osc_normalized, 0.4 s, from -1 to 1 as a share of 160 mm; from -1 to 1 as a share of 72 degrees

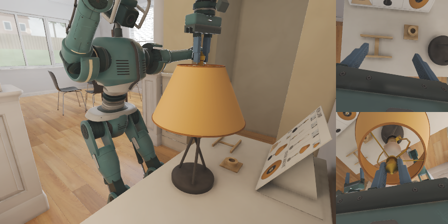R 505 -40 464, -1 2 -100, -29 -96 -1, 25. L 458 275 220, 56 -8 -83, -15 -99 0, 100. Base. Camera 786 -557 473, -59 74 -31, 78 63 2

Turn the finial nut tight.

[0.000, 0.000, 0.000, -0.007, 0.003, -0.261, 0.66, 0.000, 0.000, 0.000, 0.000, 0.000, 0.000, -0.82, 0.000, 0.000, 0.000]
